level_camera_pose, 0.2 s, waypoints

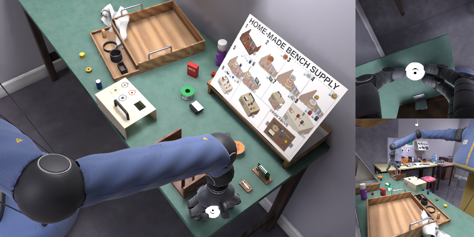R 112 1157 485, 1 100 1, -98 1 -22, 35, tips 0 -30 158, 15 28 159, -15 27 160. Base. Camera 1159, 0 80 59, 100 0 0
R528789371501600501402501478035t500500500i500500500m500500500 B500500500

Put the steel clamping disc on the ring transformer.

R528789371501600501402501478020t500503499i500497499m500497499
